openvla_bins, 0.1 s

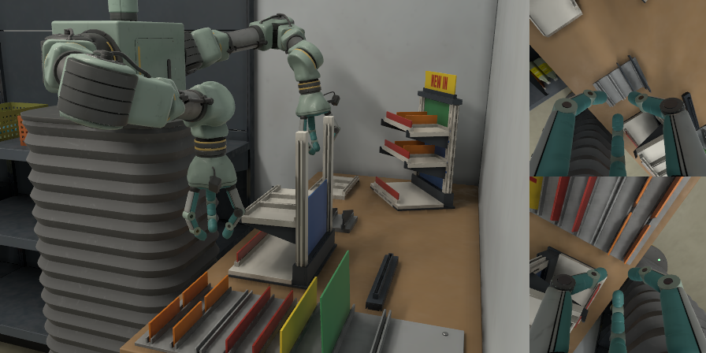R -98 103 1052, 1 97 25, -94 -8 35, 36, tips 0 -26 146, 22 13 146, -22 13 147. L 148 -79 1480, 17 97 19, 92 -9 -39, 36, tips 0 26 146, 23 -13 146, -22 -13 147. Base. Camera 1260, 0 -97 -25

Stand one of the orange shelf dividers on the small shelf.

122 137 123 128 128 128 65 128 128 128 128 128 128 128 128 128 128 128 128 128 128 128 65 128 128 128 128 128 128 128 128 128 128 128 128
